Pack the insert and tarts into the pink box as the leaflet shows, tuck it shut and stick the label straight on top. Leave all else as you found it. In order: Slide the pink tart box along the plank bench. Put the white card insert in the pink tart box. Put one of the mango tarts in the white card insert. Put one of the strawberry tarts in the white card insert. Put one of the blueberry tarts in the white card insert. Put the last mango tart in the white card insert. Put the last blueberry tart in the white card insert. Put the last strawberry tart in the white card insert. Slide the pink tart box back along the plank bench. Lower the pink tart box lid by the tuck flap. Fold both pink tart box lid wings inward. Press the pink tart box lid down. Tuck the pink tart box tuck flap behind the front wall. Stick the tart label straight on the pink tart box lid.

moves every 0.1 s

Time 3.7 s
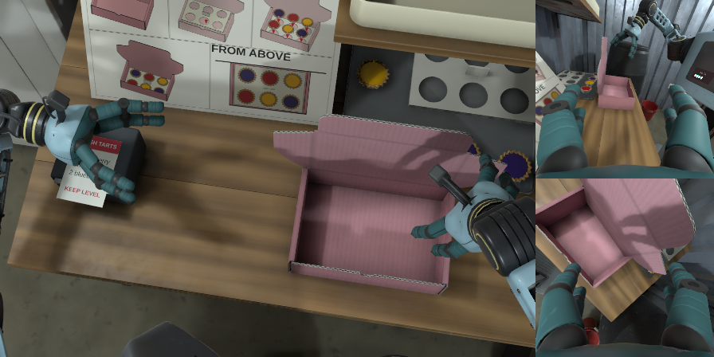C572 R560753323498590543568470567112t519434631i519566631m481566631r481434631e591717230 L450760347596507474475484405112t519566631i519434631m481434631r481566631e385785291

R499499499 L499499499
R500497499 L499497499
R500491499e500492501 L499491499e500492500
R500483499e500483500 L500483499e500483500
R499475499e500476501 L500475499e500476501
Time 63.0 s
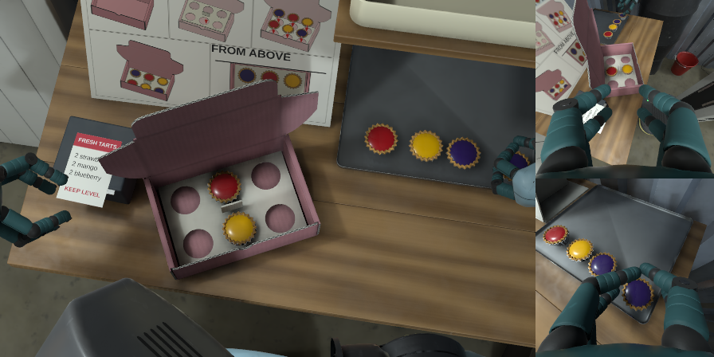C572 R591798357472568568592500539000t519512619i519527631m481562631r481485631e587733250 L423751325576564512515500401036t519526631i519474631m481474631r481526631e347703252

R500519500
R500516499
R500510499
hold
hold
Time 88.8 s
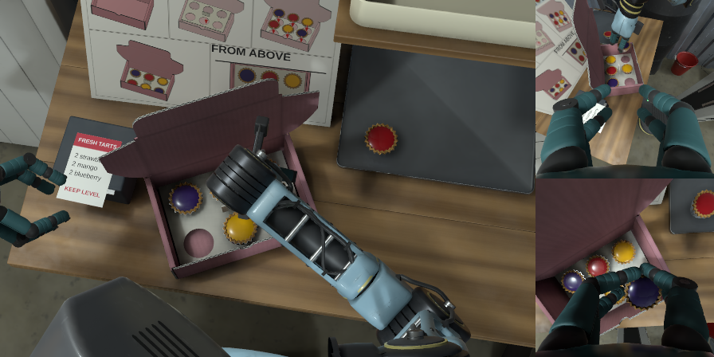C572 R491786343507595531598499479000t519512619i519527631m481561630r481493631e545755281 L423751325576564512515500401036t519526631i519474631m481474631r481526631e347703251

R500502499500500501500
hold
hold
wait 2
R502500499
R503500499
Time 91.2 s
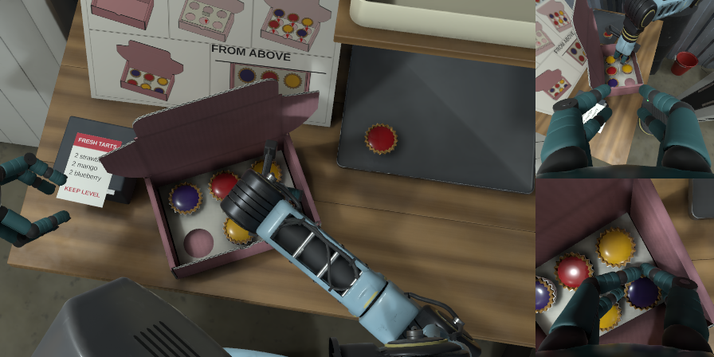C572 R494805342507595531598500479000t519512619i519527631m481560630r481492631e548756275 L423751325576564512515500401036t519526631i519474631m481474631r481526631e347703251

Rm500501500r500496499
Rr500496499
Rr500496499
Rr500495501
Rr500497501
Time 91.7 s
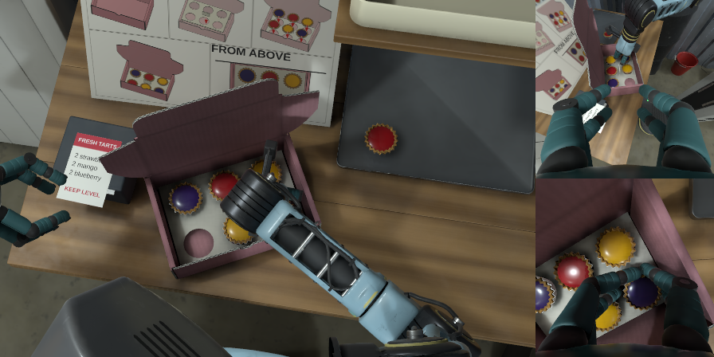C572 R494806342507595531598500479000t519512619i519527631m481561630r481486630e548756275 L423751325576564512515500401036t519526631i519474631m481474631r481526631e347703251

Rr500499501
Rr500499501
Rr500500501
hold
Rm500499500r500500501
Rr500499501
hold
Rr500498501
Rr500498500
R501498499r500497500
R501489499
R500477499
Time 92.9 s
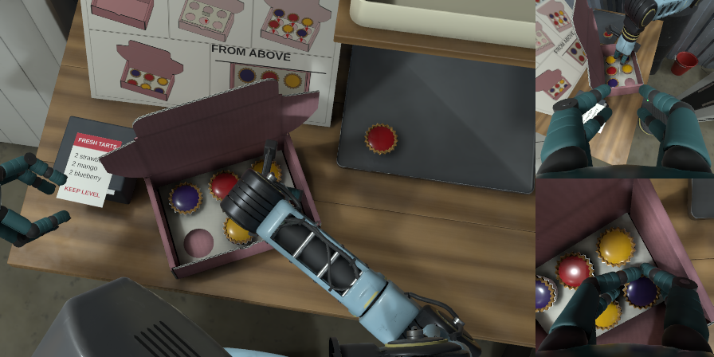C572 R494804342507595531598500479000t519512619i519527631m481561630r481485631e548756275 L423751325576564512515500401036t519526631i519474631m481474631r481526631e347703251

R499461499m500501501r500501500e500497510
R502452500r500501500
R514450502500497500500
R529457504500495500500
R546473507500492499500
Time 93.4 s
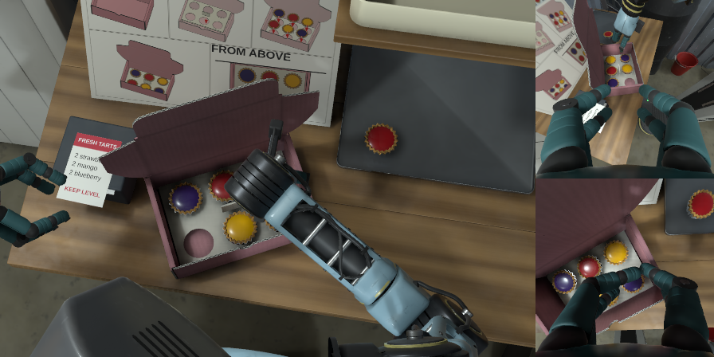C572 R498785343505595531598501482000t519512619i519527631m481562631r481485631e551754278 L423751325576564512515500401036t519526631i519474631m481474631r481526631e347703251

R558489510500490499500e546484492
R564500515500488499500e550480489
R564506520500486500500e547477489
R561510526500485500500e540477492
R557512531501484500500
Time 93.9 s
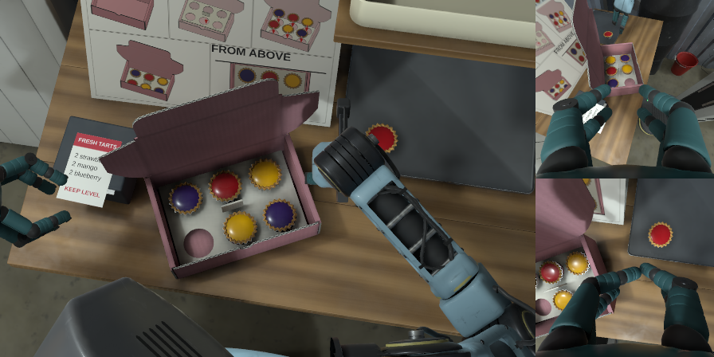C572 R524785350500595532600500501000t519512619i519527631m481562631r481485631e571746274 L423751325576564512515500401036t519526631i519474631m481474631r481526631e347703251

R551515538501483500500
R544517544501482500500
R535518549501481500500
R526517549501481500500
R517514541502484500500
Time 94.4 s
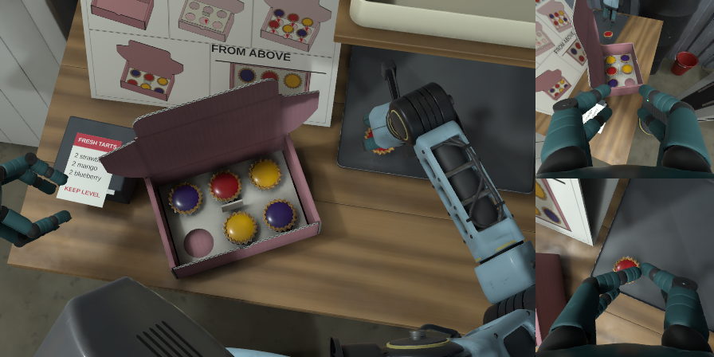C572 R543792370490595530596501529000t519512619i519527631m481562631r481485631e575740281 L423751325576564512515500401036t519526631i519474631m481474631r481526631e347703251

R510510529502489500500
R504505515
hold
R500500500501499499500
hold
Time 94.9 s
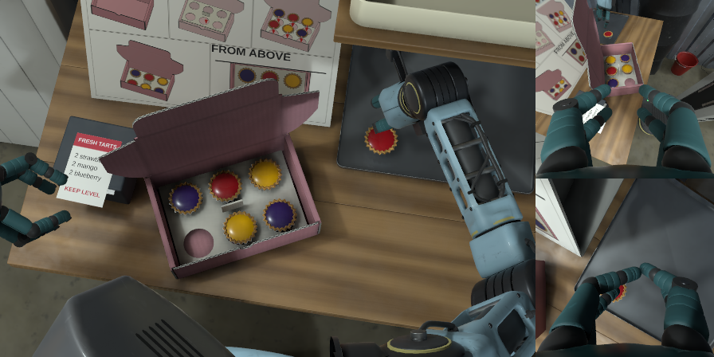C572 R546795378487594530592500538000t519512619i519527631m481562631r481485631e572739287 L423751325576564512515500401036t519526631i519474631m481474631r481526631e347702251

R500500499
Rt500489508i500488500m500493501r500488500
Rt500474512i500482496m500482503r500484502
Rt500476509i500482495m500480503r500480502
Rt500478505i500483494m500480502r500480501
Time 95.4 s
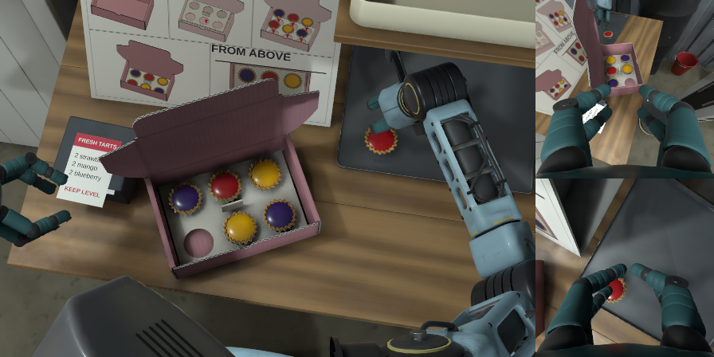C572 R546795378488594531592500538006t519491629i519513629m481548633r481471633e572739287 L423751325576564512515500401036t519526631i519474631m481474631r481526631e347703251

Rt500481502i500485495m500480500r500480500
Rt500486501i500488496m500480499r500480498
Rm500480497r500484498
Rm500484498r500488499
Rm500490498r500492499
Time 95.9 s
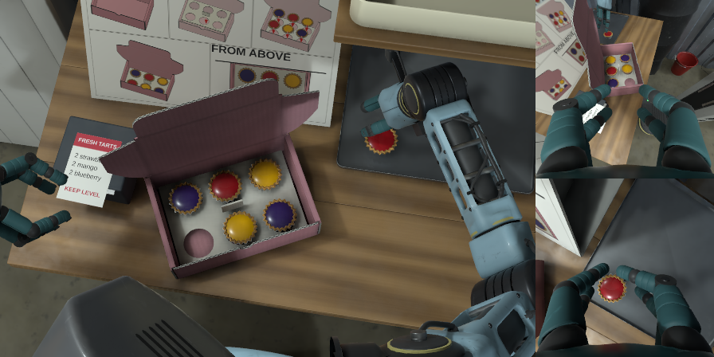C572 R546795378488594531592500538009t519472631i519497623m481520632r481445632e572739287 L423751325576564512515500401036t519526631i519474631m481474631r481526631e347703251

Rr500493499
hold
Rr500497500
hold
hold
R501505496
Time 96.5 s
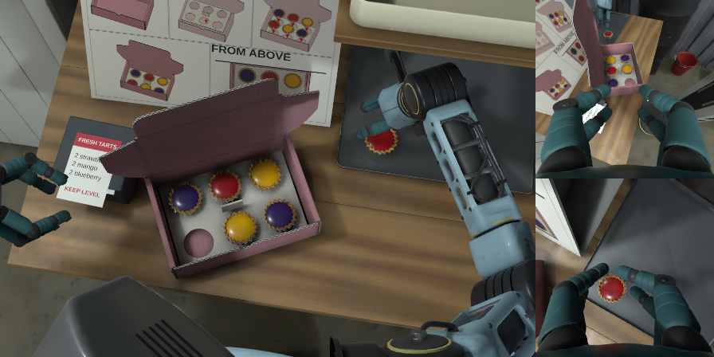C572 R546795378488594531592500538009t519472631i519497623m481515631r481438631e572739287 L423751325576564512515500401036t519526631i519474631m481474631r481526631e347703251

R502512494
R503518493
R502520495
R501519497
R500516498
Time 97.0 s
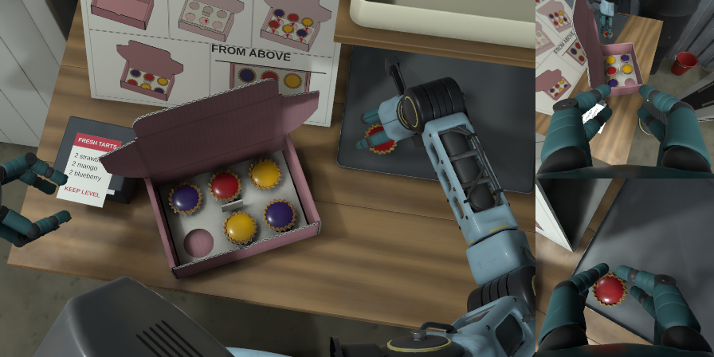C572 R546803376487594530592500538009t519472631i519497623m481515631r481438631e571741285 L423751325576564512515500401036t519526631i519474631m481474631r481526631e347703251

R500510498
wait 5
R500499500
hold
hold
hold
Rm500496501r500502500
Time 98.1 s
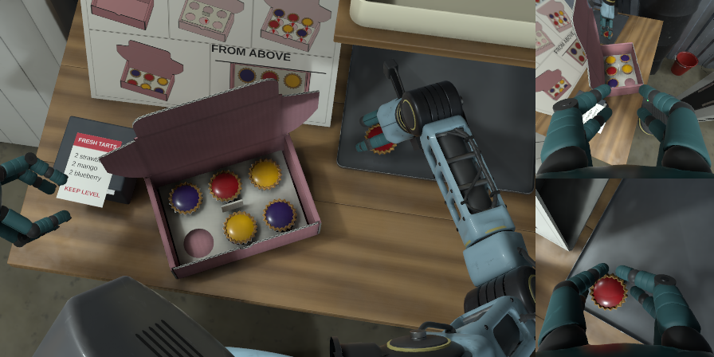C572 R546805376488594530592500538009t519472631i519497623m481515631r481438631e570742285 L423751325576564512515500401036t519526631i519474631m481474631r481526631e347703251

hold
Rm500496500r500502500
Rm500495499r500502500
Rr500503500
hold
Rm500496499r500503500
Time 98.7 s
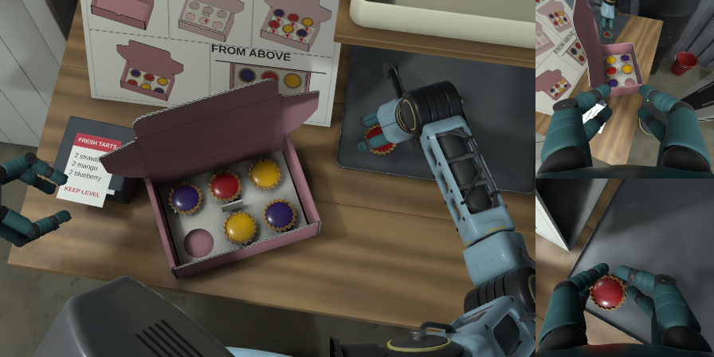C572 R546805376488594531592500538009t519472631i519497623m481510631r481441631e570742285 L423751325576564512515500401036t519526631i519474631m481474631r481526631e347703251

Rm500494499r500504500
hold
Rm500494499
Rm500493498
Rm500493497
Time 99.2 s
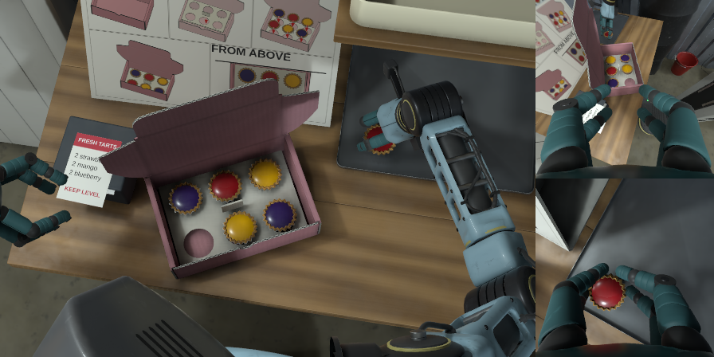C572 R546805376488594531592500538009t519472631i519497623m481508632r481440630e570742285 L423751325576564512515500401036t519526631i519474631m481474631r481526631e347703251

hold
R500498499
R500490499
R499479497
R495468490500496500500
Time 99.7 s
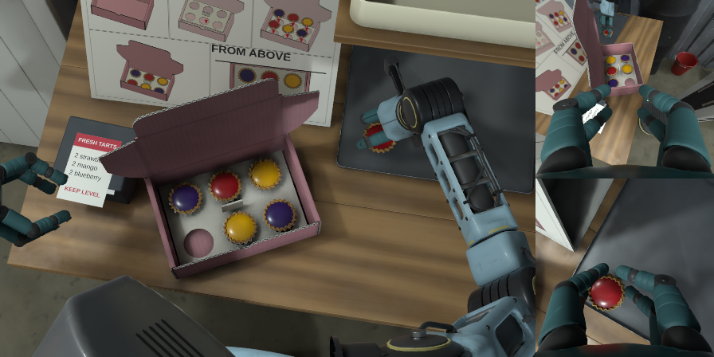C572 R546801375488594531592500539009t519472631i519497623m481507631r481440630e571741285 L423751325576564512515500401036t519526631i519474631m481474631r481526631e347703251

R488463479500492500500
R478467466500487500500e521490485
R469473458499484501500
R460479457499483501500
R453482460499484501500
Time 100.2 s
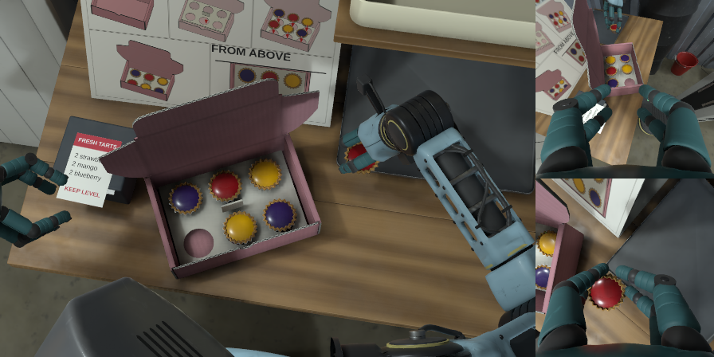C572 R533788361482594528582499557009t519472631i519497623m481507631r481440630e579738278 L423751325576564512515500401036t519526631i519474631m481474631r481526631e347703251

R447485465499486500500
R444486469499487500500
R442489472499488501500
R441491475499490501500
R440495477499492501500
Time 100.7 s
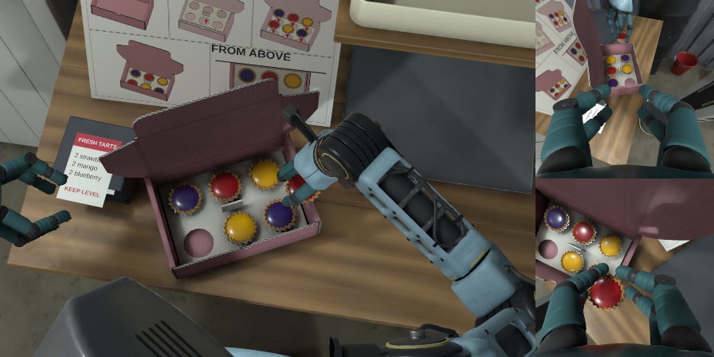C572 R508783348477594524571500570009t519472631i519497623m481507631r481440630e574742280 L423751325576564512515500401036t519526631i519474631m481474631r481526631e347703251

R439497479500494501500
R438498479500495501500
R439499479500495500500
R439499480500495500500e459511515
R442500481500495501500
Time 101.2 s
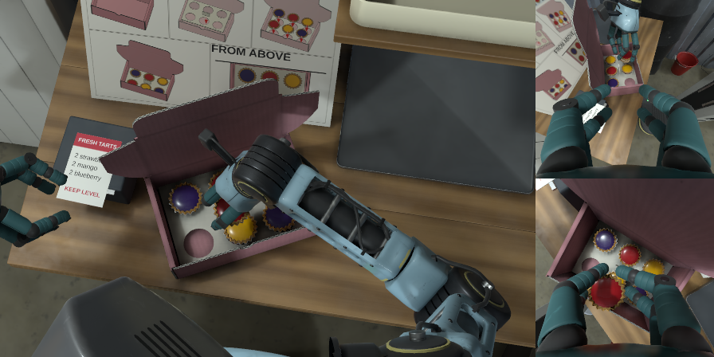C572 R480783340476595522565499576009t519472631i519497623m481507631r481440630e557749286 L423751325576564512515500401036t519526631i519474631m481474631r481526631e347703251

R454505484500496501500
R469510488500497501500
R484510493
hold
R500502499
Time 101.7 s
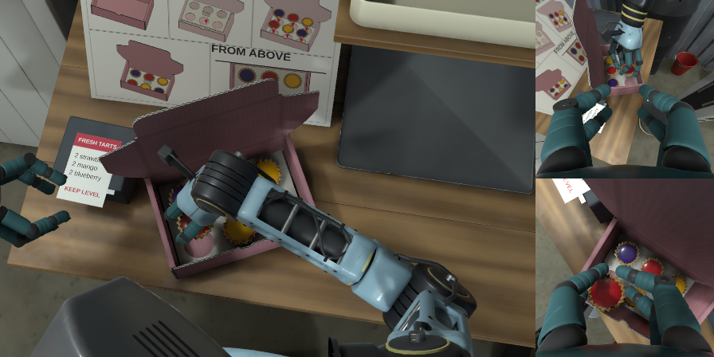C572 R468786336474594521562500578009t519472631i519497623m481507631r481440630e547752288 L423751325576564512515500401036t519526631i519474631m481474631r481526631e347703251

hold
hold
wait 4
R502500498
hold
hold
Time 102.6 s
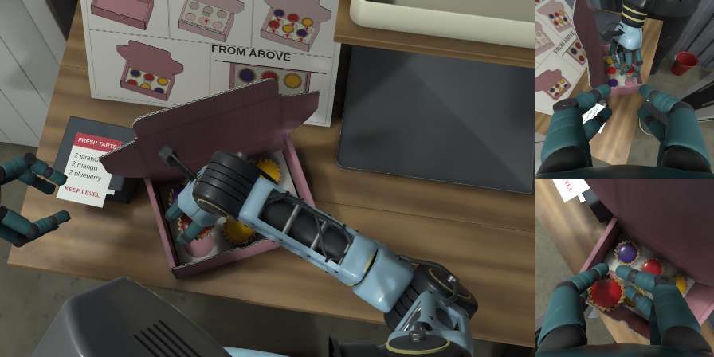C572 R469786336474594521562500578009t519472631i519497623m481507631r481440630e547752288 L423751325576564512515500401036t519526631i519474631m481474631r481526631e347703251

hold
R500509498
R500519496
R499528495
R499532494
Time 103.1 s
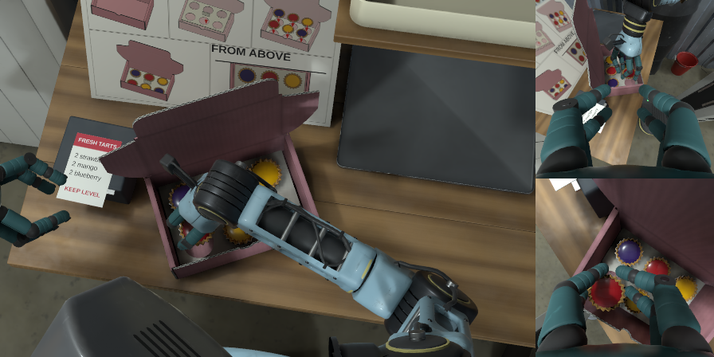C572 R468793335474594520562500578009t519472631i519497623m481507631r481440630e547752286 L423751325576564512515500401036t519526631i519474631m481474631r481526631e347703251

R499531495
R500527496
R501522497
R501519498
R501512499
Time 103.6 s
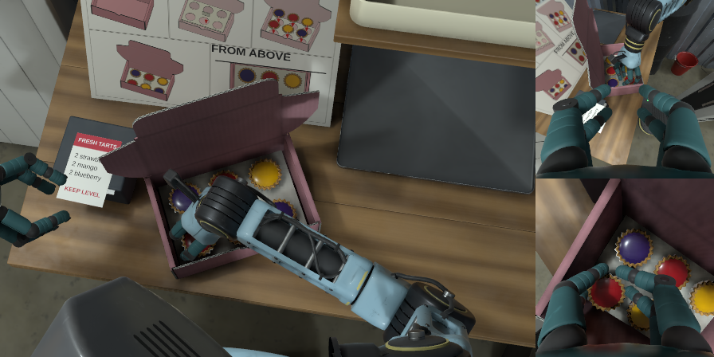C572 R468805334474594521562500578009t519472631i519497623m481507631r481440630e547754282 L423751325576564512515500401036t519526631i519474631m481474631r481526631e347703251

R501505499
hold
Rm500502500
Rm500503500
Rm500504500r500499500
Rm500504500r500499500
Rm500504500r500498500
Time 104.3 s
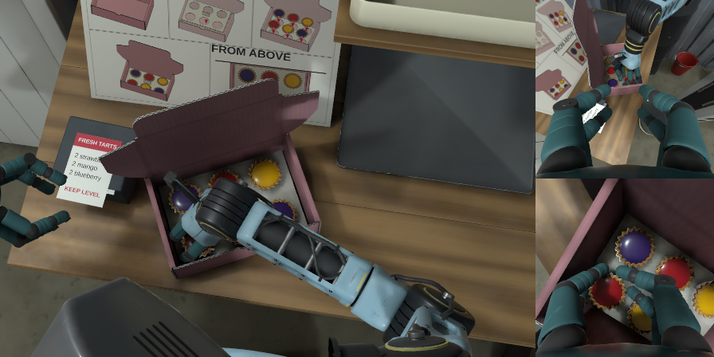C572 R468805334474594521562500578009t519472631i519497623m481510631r481439630e547754282 L423751325576564512515500401036t519526631i519474631m481474631r481526631e347703251

Rm500504500
Rm500504500r500501500
Rm500505500r500501500
Rm500506501
Rm500506501
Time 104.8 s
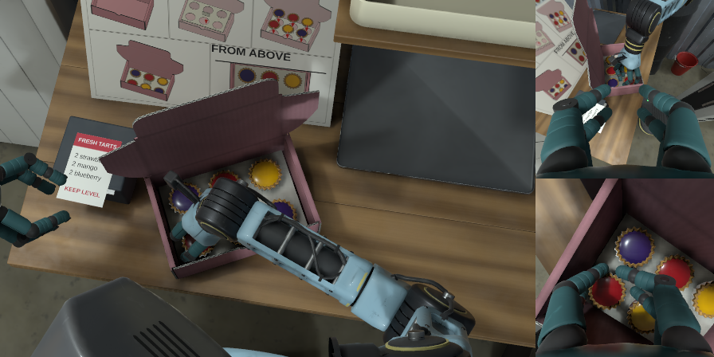C572 R468805334474594521562500578009t519472631i519497623m481516631r481439630e547754282 L423751325576564512515500401036t519526631i519474631m481474631r481526631e347703251

Rm500504502
Rm500500502
Rm500496501
hold
Rm500494500
Rm500494499r500501500
R500500499m500494498r500502500
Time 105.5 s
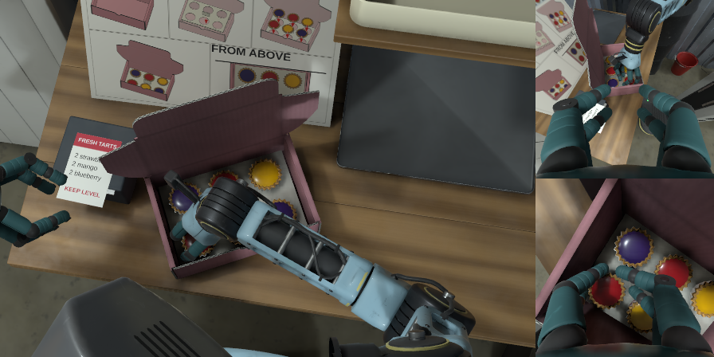C572 R468805334475594521562500578009t519472631i519497623m481512632r481439630e547754282 L423751325576564512515500401036t519526631i519474631m481474631r481526631e347703252

R500494499m500496497r500503500e502498505
R501485499m500500497r500503500
R502473500m500503500r500501500
R503464500m500505501r500498501
R503458500
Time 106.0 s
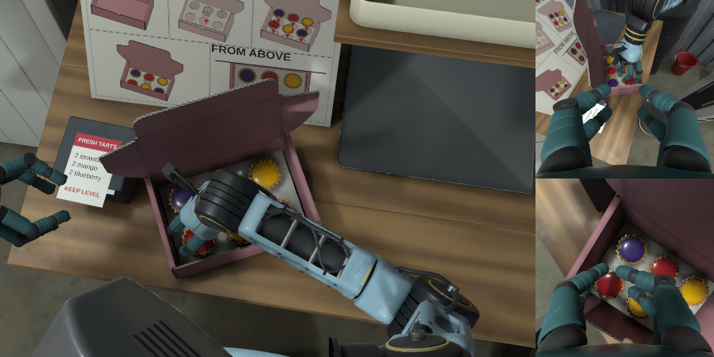C572 R468795334474594521563500578009t519472631i519497623m481513630r481440630e548753284 L423751325576564512515500401036t519526631i519474631m481474631r481526631e347703251

R503457500m500503501r500498501
R502464500
R502473500
R501485499
hold
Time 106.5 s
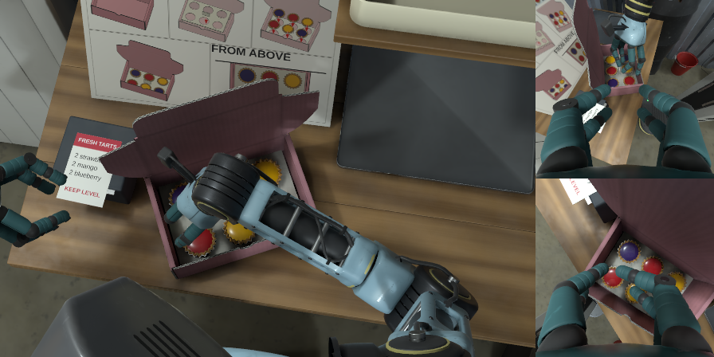C572 R469782335474594521562500578009t519472631i519497623m481515631r481439631e547752287 L423751325576564512515500401036t519526631i519474631m481474631r481526631e347703251

R501498499
hold
hold
R503500499500498500500t500502500i500519506m500511500r500507500
R505500498500496501500i500529508r500513500
R509500497501491503500r500513500
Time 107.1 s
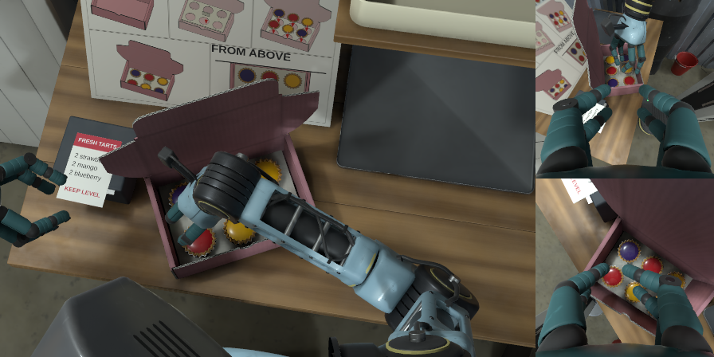C572 R469782335474594520561500579021t519473631i519510628m481522631r481445631e548752288 L423751325576564512515500401036t519526631i519474631m481474631r481526631e347703251

R513500495501487505500i500516503r500512500
R517501494501483506500m500502500r500512500
R519501494501481506500r500512500
R520501494501480506500r500512500
R520501494501480507500r500512500
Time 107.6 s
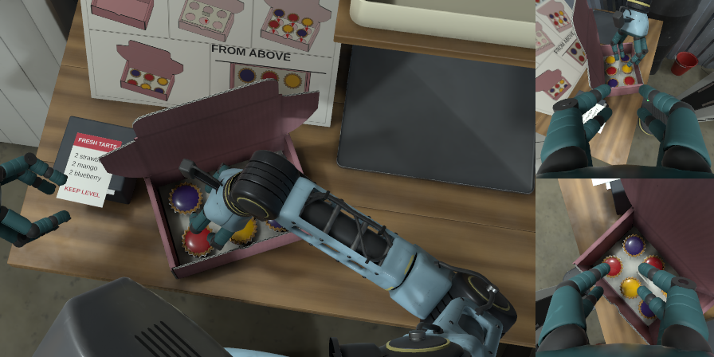C572 R476783332462591514539503592036t519474631i519526631m481526631r481462631e560749284 L423751325576564512515500401036t519526631i519474631m481474631r481526631e347703251

R520501494501479507500t500501500r500508500
R520501494500479507500t500505499i500493499m500493499
R520501494500479507500t500501500i500501500m500501500r500505500
R520501494501480507500t500499500i500501500m500501500
R521502493501480507500
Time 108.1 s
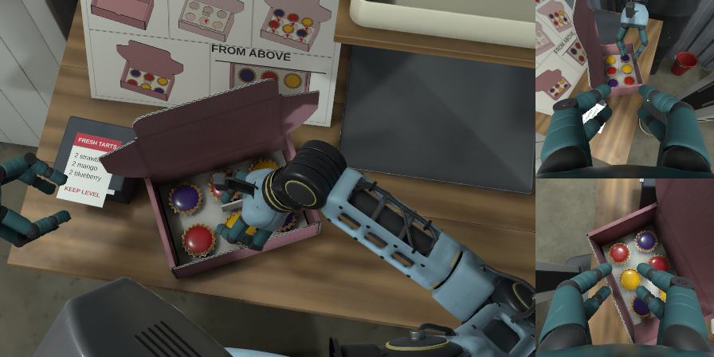C572 R484783329450586501507504600033t519475631i519525631m481525631r481472631e571744281 L423751325576564512515500401036t519526631i519474631m481474631r481526631e347703251

R521503493501479507500r500502500
R523506493501479507500
R525508493501480507500
R524510493501484506500
R520510493500487504500
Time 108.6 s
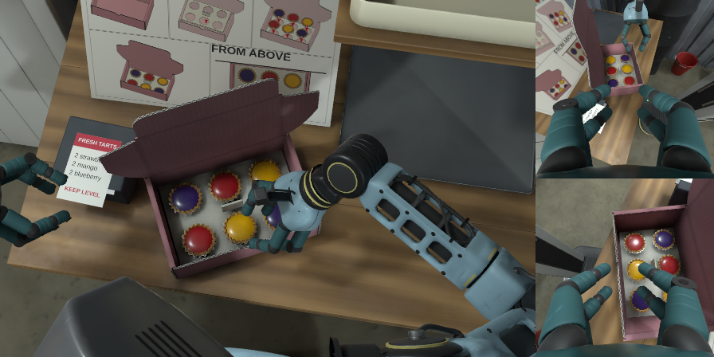C572 R494786326443581486477501597035t519474631i519525631m481525631r481474631e578739278 L423751325576564512515500401036t519526631i519474631m481474631r481526631e347703251

R513508495500492502500
hold
hold
hold
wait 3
R499499499
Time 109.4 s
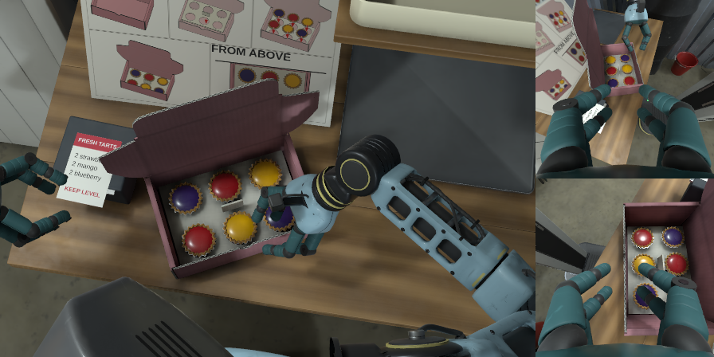C572 R497788325443580482470500595035t519474631i519525631m481525631r481474631e579738278 L423751325576564512515500401036t519526631i519474631m481474631r481526631e347703251

hold
hold
hold
R498505498502500496500t500505500i500495500m500496500r500505500
R496511498503500492500
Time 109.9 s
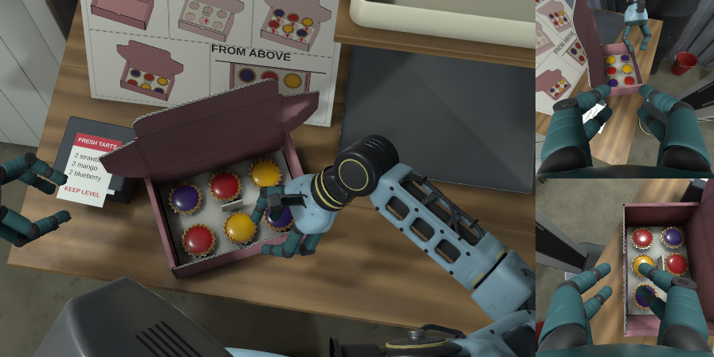C572 R496788325443581482470500595033t519475631i519525631m481525631r481475631e579738278 L423751325576564512515500401036t519526631i519474631m481474631r481526631e347703251

R497520498503500492500t500505500m500496500r500505500
R498526498t500505500i500495500m500496500r500505500
R500525499t500505500i500496500m500496500r500505500
R501519499t500505500i500496500m500496500r500505500
R501511499t500505500i500496500m500496500r500505500
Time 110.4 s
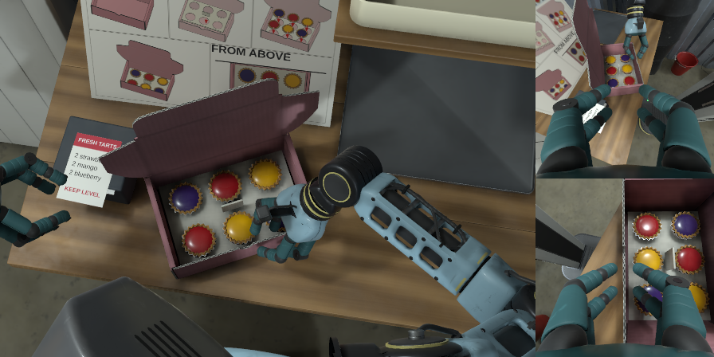C572 R495798324449585484470500595018t519484631i519518631m481519631r481482631e576741278 L423751325576564512515500401036t519526631i519474631m481474631r481526631e347703251

R501505499t500505500i500496500m500496500r500505500
R501502499t500505500i500496500m500496500r500505500
Rt500505500i500496500m500496500r500505500
Rt500505500i500496500m500496500r500505500
Rt500505500i500496500m500496500r500505500
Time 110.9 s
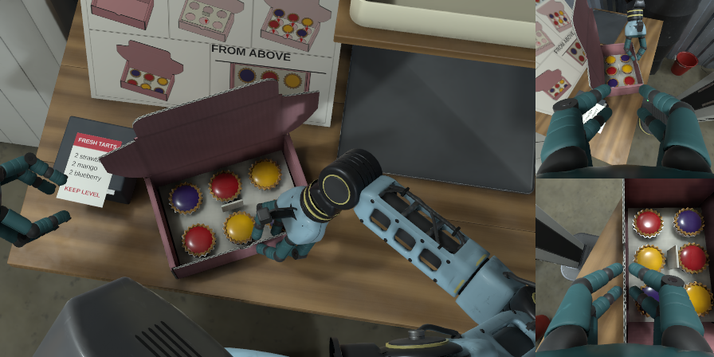C572 R496800324449585484470500595005t519491631i519512631m481513631r481489631e575741278 L423751325576564512515500401036t519526631i519474631m481474631r481526631e347703251

R500499497500503500500t500500499i500496500m500496500r500505500
R500499494500506500500t500499500i500496500m500496500r500505500
R501499490500510500500i500495500m500496500e510495490
R503499487500512500500t500504499i500495498m500496498r500505498
R506500485500514501500t500510495i500487493m500487493r500514492
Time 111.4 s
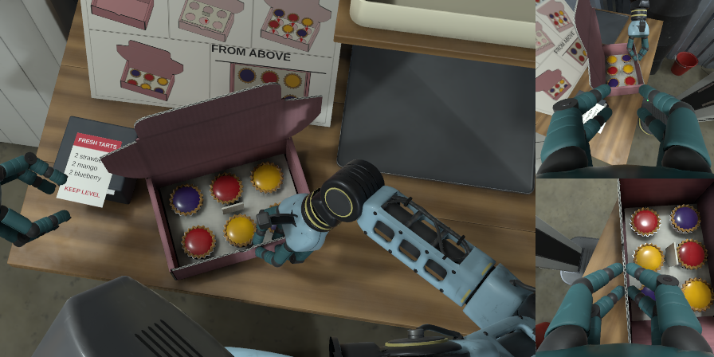C572 R496800322448585489480500598001t519491631i519508631m481510631r481494632e578740275 L423751326576564512515500401036t519526631i519474631m481474631r481526631e347703251

R509500484500514501500t500515492i500480488m500479488r500521487
R514500484500514500500t500516492i500479488m500476487r500521487
R519499485500514500500i500480489r500519489
R524499486500513500500t500515493
R529499486500512500500
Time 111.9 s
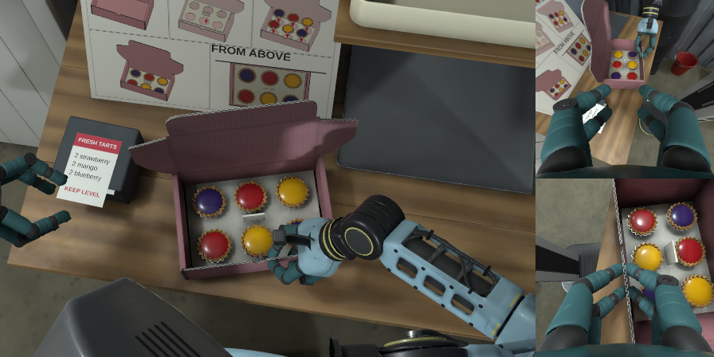C572 R502800315447585501502500600000t518493630i519506630m481510631r481496630e587733266 L423751325576564512515500401036t519526631i519474631m481474631r481526631e347703251

R534500487500510500500
R539500488500508500500
R542500490500506500500
R544499491500505500500
R544499492
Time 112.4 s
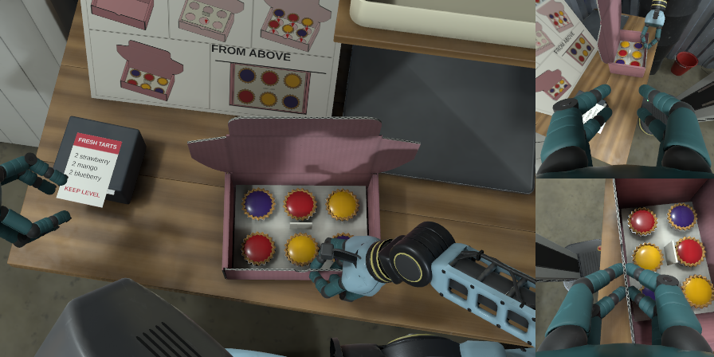C572 R519800310447585508514499599000t518493630i519506630m481510631r481496630e597715262 L423751325576564512515500401036t519526631i519474631m481474631r481526631e347703252

R543500493499503500500
R541500494
R537500496
R532499497
R525499497
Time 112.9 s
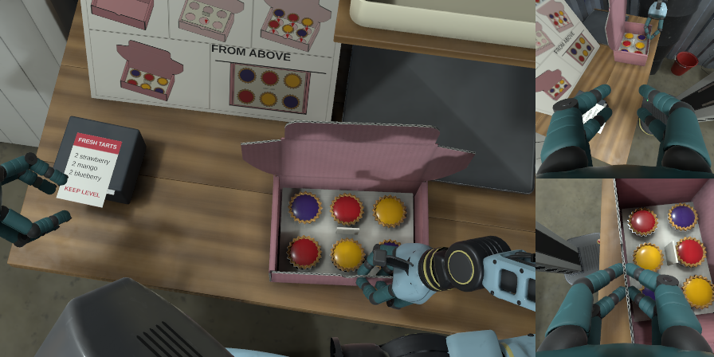C572 R536800308447584509516500599000t518493630i519506630m481510631r481496630e600695268 L423751325576564512515500401036t519526631i519474631m481474631r481526631e347703252

R516500497
hold
hold
hold
hold
R499499498500502500500
